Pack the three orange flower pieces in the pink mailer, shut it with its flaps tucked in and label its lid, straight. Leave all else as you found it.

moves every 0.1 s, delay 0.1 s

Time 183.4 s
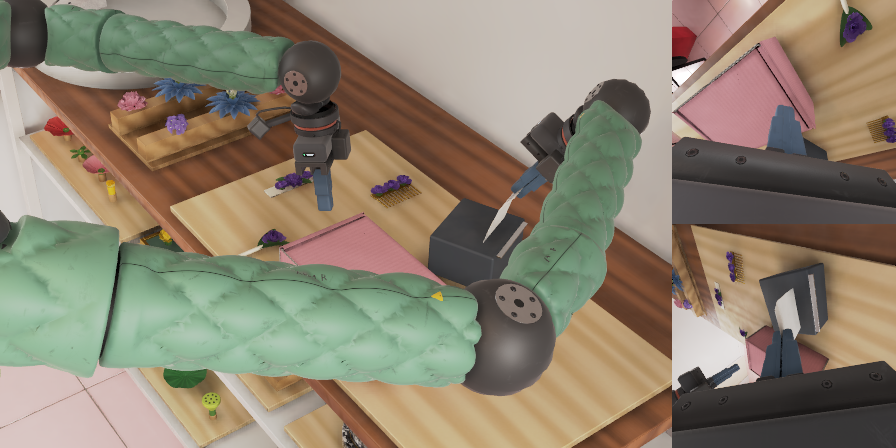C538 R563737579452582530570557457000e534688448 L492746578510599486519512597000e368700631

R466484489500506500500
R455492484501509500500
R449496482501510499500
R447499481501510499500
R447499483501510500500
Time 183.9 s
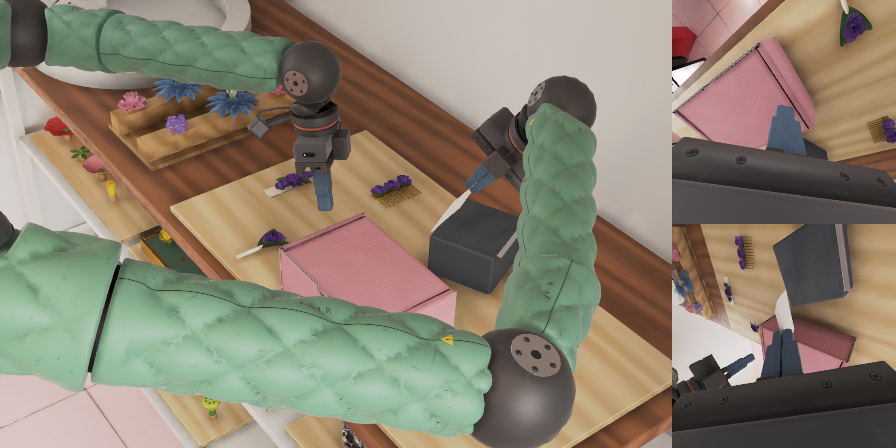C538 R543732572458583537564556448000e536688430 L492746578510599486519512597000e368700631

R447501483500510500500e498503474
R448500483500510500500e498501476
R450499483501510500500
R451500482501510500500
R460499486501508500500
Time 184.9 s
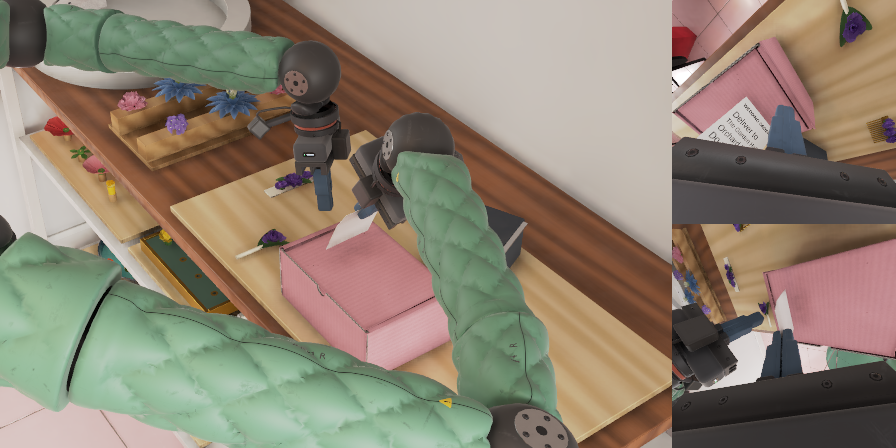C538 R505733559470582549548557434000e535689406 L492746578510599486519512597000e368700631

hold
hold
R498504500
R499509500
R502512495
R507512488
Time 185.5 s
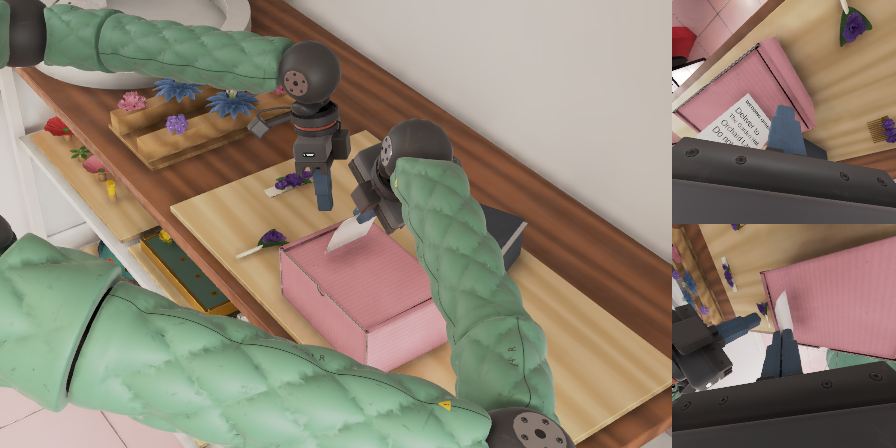C538 R505736558470582549548557434000e535690406 L492746578510599486519512597000e368700631

R509513485
R508514486
R506515489
R504516491 L499499499
R503516493 L501501496
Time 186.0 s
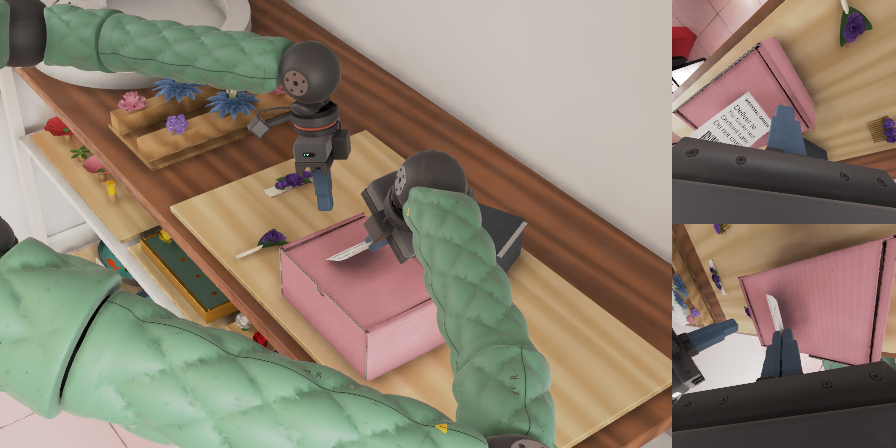C538 R509744552470582549548557434000e533691399 L492746578510599486519512597000e368700631

R502514495e499504501 L505504490
R501512497 L510509482499499500500
R500510498 L514512476
R500507498 L515513475
R499505499 L514512477
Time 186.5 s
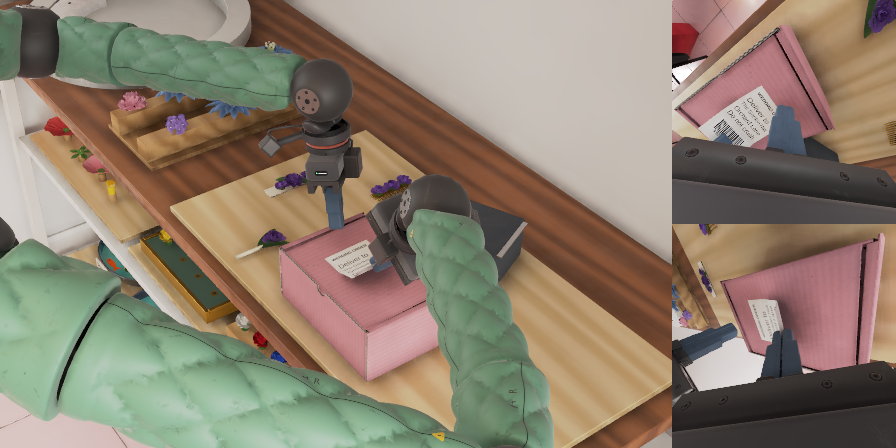C538 R511751550470582549548557434000e532693397 L497751570510598485518513597000e374703628

R499502500 L509512484
L504512490
L500511497
L499508500
L499505500
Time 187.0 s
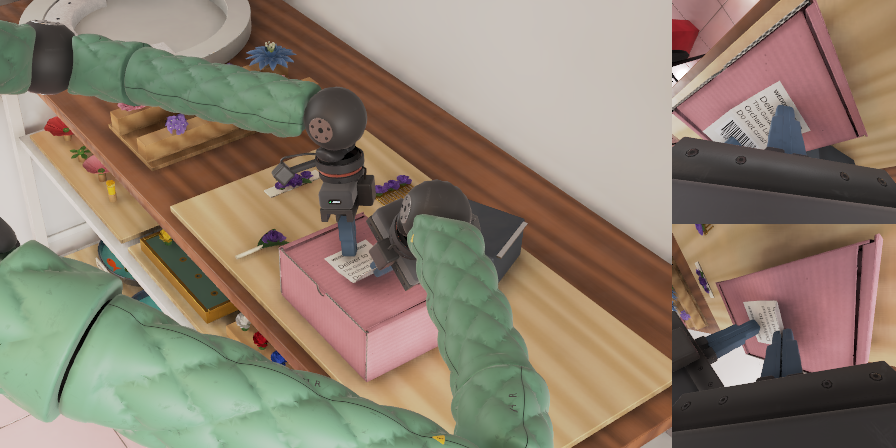C538 R511752550470582549548557434000e532694397 L501757564510598485518513597000e379707623

hold
hold
R497497502500500500516
R496495504
hold
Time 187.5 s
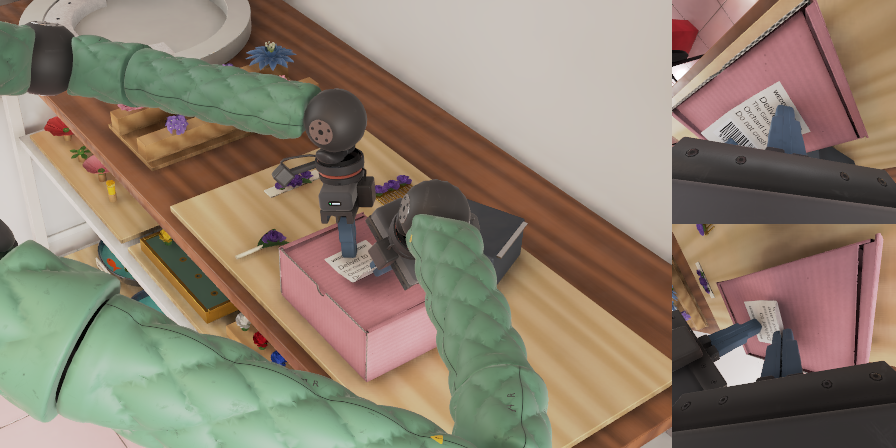C538 R511752550470582549549557434000e532694397 L501758564510598485518513598000e379707623

R498498501
R505497490
R512494480500500500509
R518486472 L499501500
R520477468500499500514 L499499500
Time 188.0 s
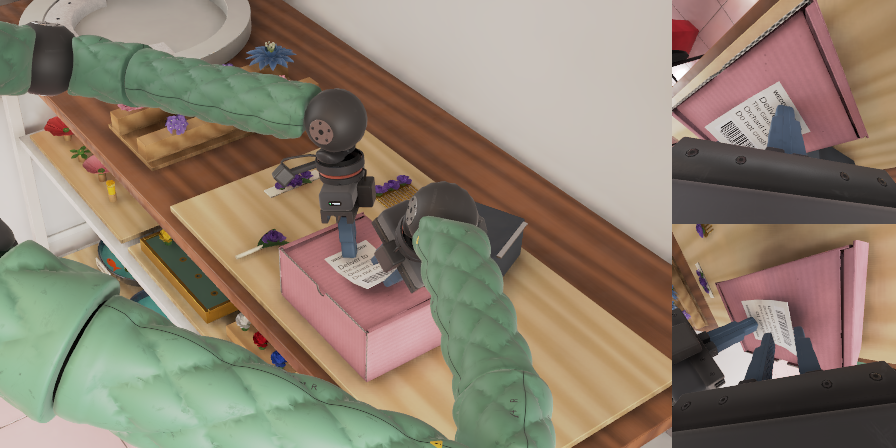C538 R514750545470582549548557434025e531692394 L501758564510598485518513598000e380707623

R524473463 L499495500
R527473458500500500514 L501490497
R529474456 L510490484e520496491
R526478459500500500507 L519494469
R522481465 L525498460
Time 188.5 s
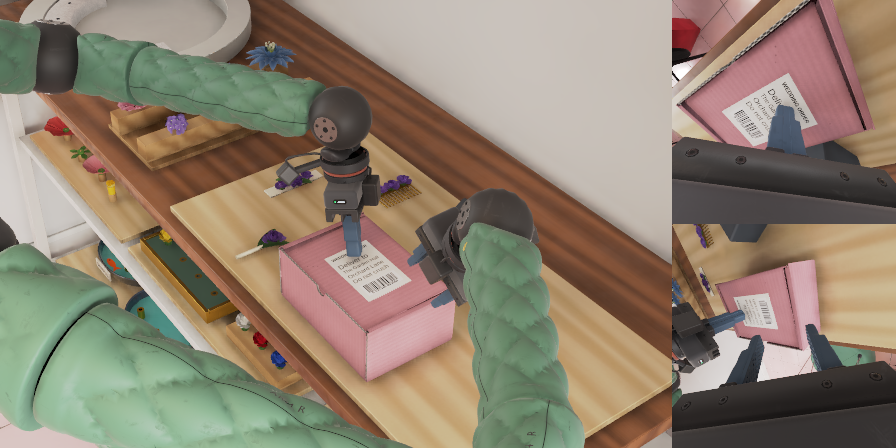C538 R528738525470582549549557434060e529682375 L504755560510598485518513597000e382706622

R516487474 L524501462
R510491485 L515506477
R504494493 L504510492
L498508501
hold
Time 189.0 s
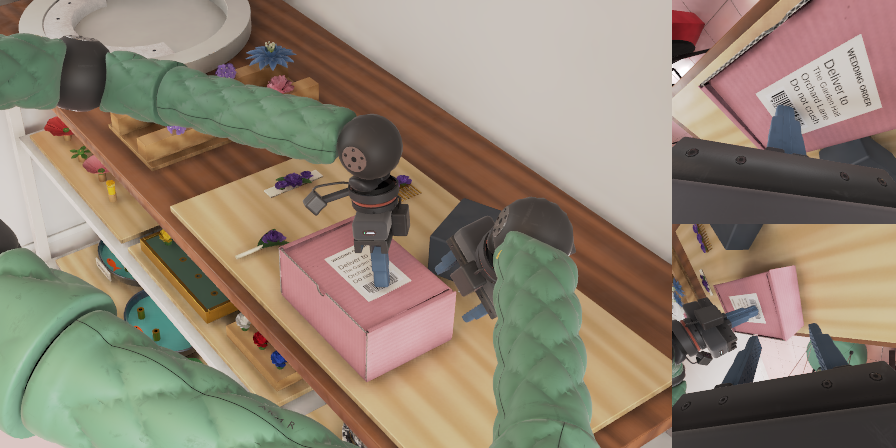C538 R535733515470582549549557434060e526676365 L513758548510598485518513598000e394708613

R499499500 L498496501
L496490503
L488490515
L480495527e482495515
L482505523
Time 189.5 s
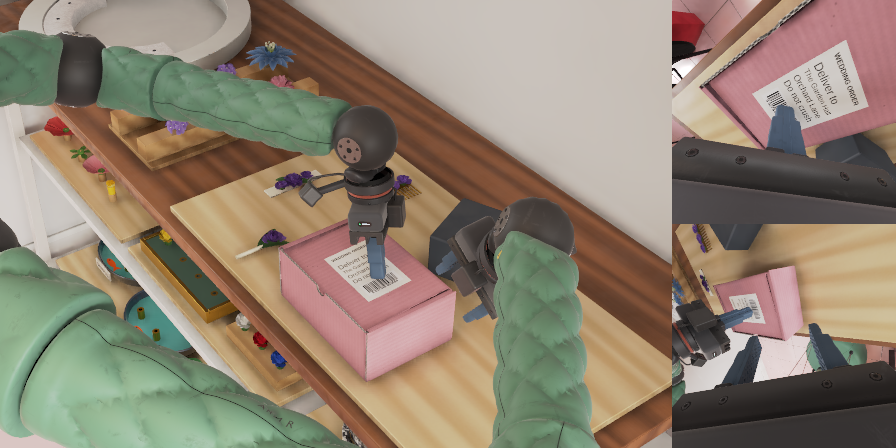C538 R535733515470582549549557434060e525676365 L510755552510598485518513598000e392708615

L492510509
L498509499
L500502499
L500496499
L498490502
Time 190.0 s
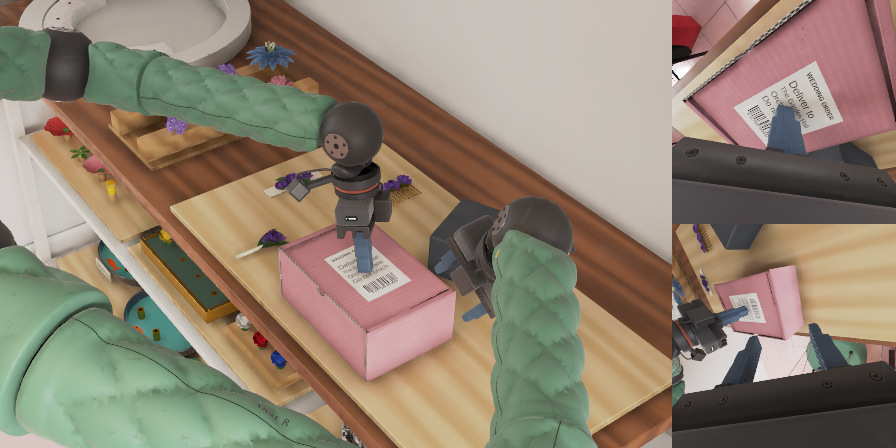C538 R535733515470582549549557434060e525676365 L507758556510598485518513598000e387708618

L489490515
L480495527
L482505523
L492510509
L499508500
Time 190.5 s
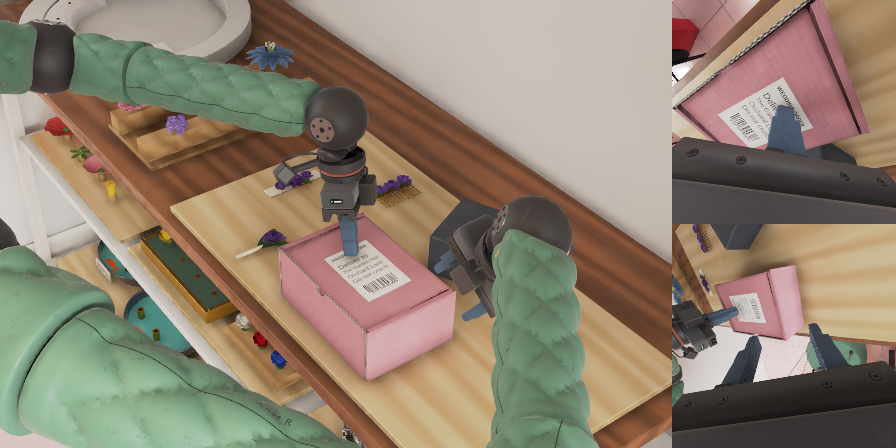C538 R534733516470582549549557434060e526676365 L501757564510598485518513597000e380707623

hold
hold
L500503499
hold
hold
L498489502
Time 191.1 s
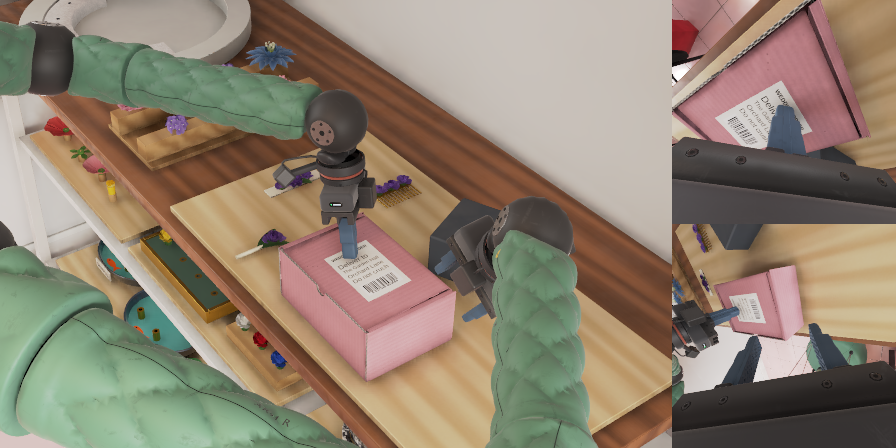C538 R535733515470582549549557434060e526676365 L501758564510598485518513598000e380707622

L494475508500500500517
L487466519e491483513
L478466529500500499534e481482518
Re503500506 L473469536e474484519
L471471539500500500518e472485518
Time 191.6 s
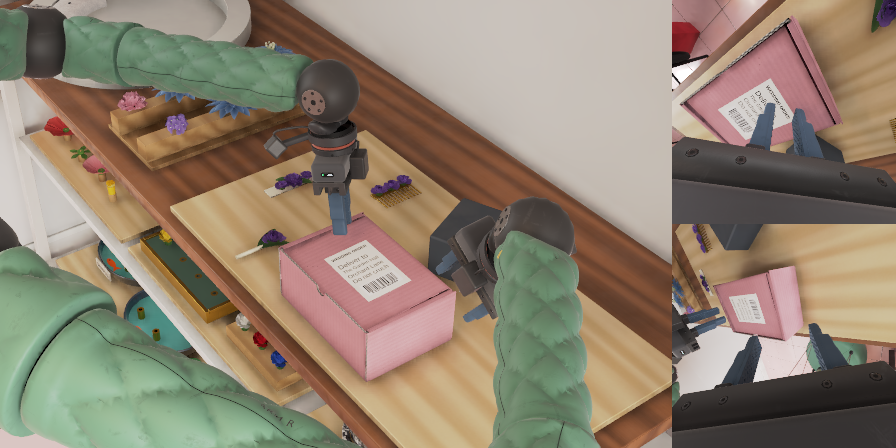C538 R535733515470582549549557434060e526676365 L497747571510598486518512598033e374701628

L471472541e472484517
L474476536500500500508e475487514
L479479530500500500500e479489511
L483483523
L488489516
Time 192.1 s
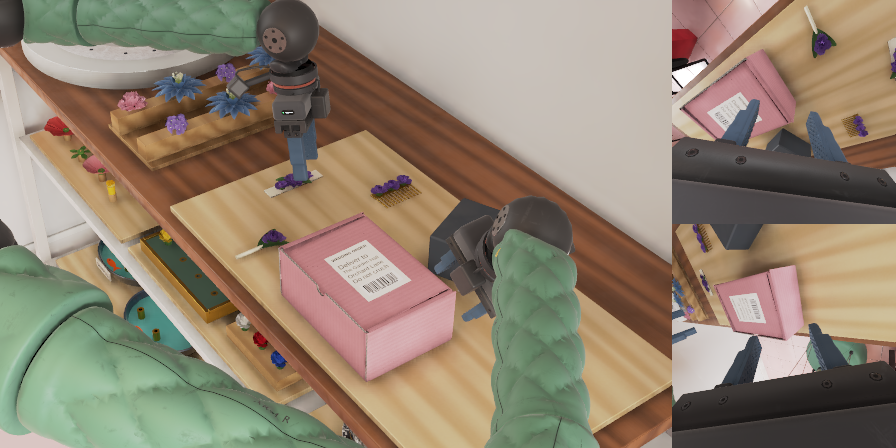C538 R535733515470582549549557434060e526675365 L484734589510598486518512598059e358694637

L492493509
L496496504
hold
hold
L498499500
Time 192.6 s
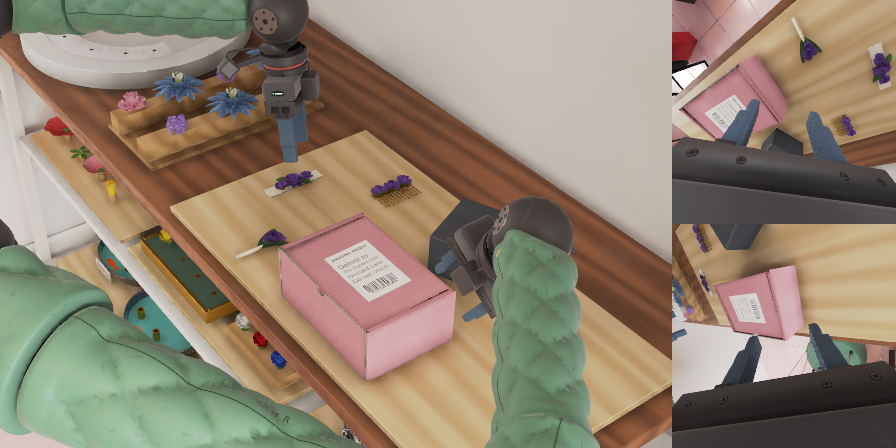C538 R535733515470582549549557434060e526675365 L480731594510598486518513598059e354692639

L498499500
hold
hold
hold
hold
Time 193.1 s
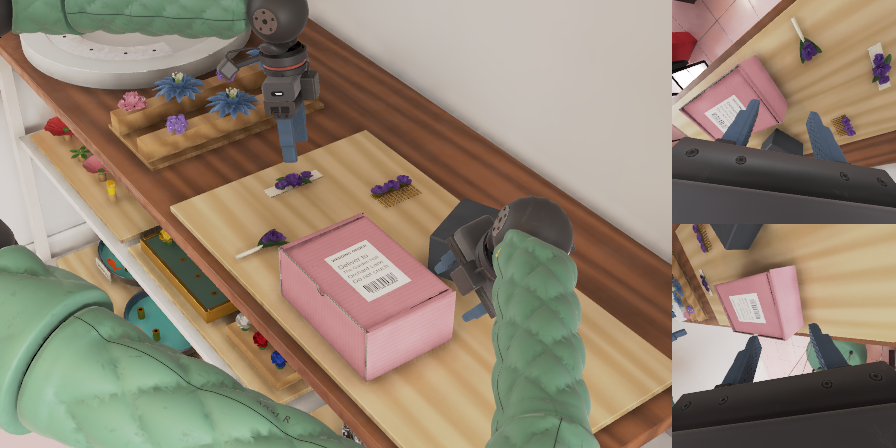C538 R535733515470582549549557434060e526675365 L480731594510598486518512598059e354692639

hold
